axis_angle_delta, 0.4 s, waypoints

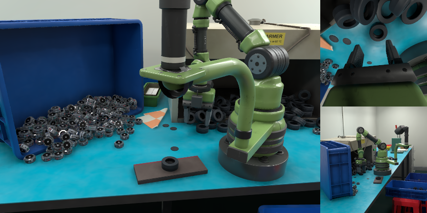R 204 -52 37, 0 0 -100, -94 -35 0, 58. Camera -170 618 374, 58 -73 -36, -78 -63 1

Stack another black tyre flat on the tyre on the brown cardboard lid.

position: -0.9 -2.1 -2.4; rotation: -0.57 0.00 -0.82 0.5
